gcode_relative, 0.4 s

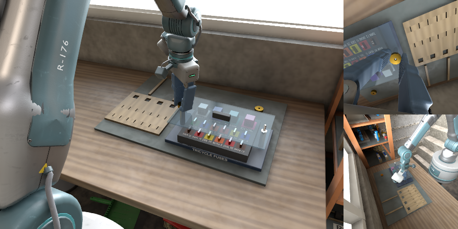R 575 37 100, 3 5 -100, 60 80 6, 24. Base. Camera -29 -254 559, 71 37 -60, 44 -90 -4

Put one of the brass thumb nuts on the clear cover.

G91 G1 X5.2 Y-8.9 Z-0.2 A0.2 B0.2 C-46.6 S0.0
